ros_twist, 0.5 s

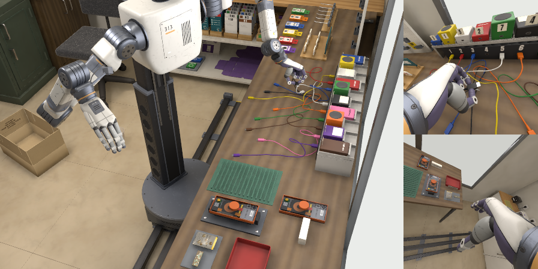R 359 -479 372, 0 0 -100, 100 0 0, 96, tips 15 -12 123, 21 106 124, 4 106 125, -13 107 122, -28 104 102. L 346 501 61, 30 -16 -94, -50 -87 -1, 5, tips 18 -33 106, 18 -60 108, 6 -45 62, -10 -43 56, -22 -42 51. Base. Camera 1319 -883 1237, -58 47 -66, 67 74 -6

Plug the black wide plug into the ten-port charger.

right_twist: {linear: {x: 0.000, y: 0.000, z: 0.000}, angular: {x: 0.00, y: 0.00, z: 0.00}}
right_gripper: {position: 0.096}
right_thumb: {thumb_x: 0.000, thumb_y: 0.000, thumb_z: 0.000}
right_index: {index_x: 0.000, index_y: 0.000, index_z: 0.000}
right_middle: {middle_x: 0.000, middle_y: 0.000, middle_z: 0.000}
right_ring: {ring_x: 0.000, ring_y: 0.000, ring_z: 0.000}
right_little: {little_x: 0.000, little_y: 0.000, little_z: 0.000}
left_twist: {linear: {x: 0.133, y: 0.039, z: -0.041}, angular: {x: 0.02, y: 0.01, z: 1.45}}
left_gripper: {position: 0.000}
left_thumb: {thumb_x: 0.000, thumb_y: -0.002, thumb_z: -0.002}
left_index: {index_x: 0.000, index_y: 0.004, index_z: -0.002}
left_middle: {middle_x: 0.000, middle_y: 0.000, middle_z: 0.000}
left_ring: {ring_x: 0.000, ring_y: 0.000, ring_z: 0.000}
left_little: {little_x: 0.000, little_y: 0.000, little_z: 0.000}
cmd_vel: {linear: {x: 0.000, y: 0.000}, angular: {z: 0.000}}
